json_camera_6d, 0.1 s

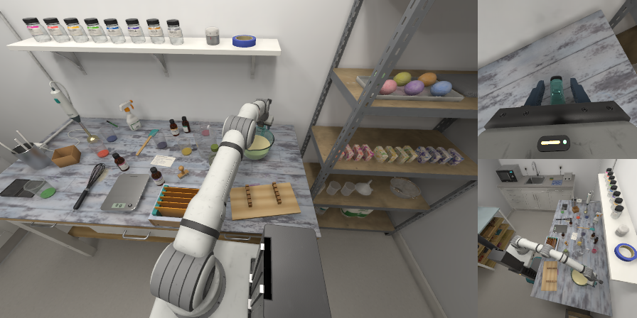R 154 -201 1090, 19 28 94, 91 31 -27, 52. Base. Head -84 47. Camera 757, 0 -68 -73
{"arm": {"position": [0.154, -0.201, 1.090], "rotation": [0.364, -0.910, 0.196, 0.912, 0.306, -0.273], "gripper": 0.052}, "base": [0.000, 0.000, 0.000], "head": [-1.465, 0.820]}

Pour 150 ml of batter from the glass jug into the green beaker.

{"arm": {"position": [0.155, -0.201, 1.090], "rotation": [0.364, -0.910, 0.196, 0.912, 0.306, -0.273], "gripper": 0.012}, "base": [0.000, 0.000, 0.000], "head": [-1.465, 0.820]}
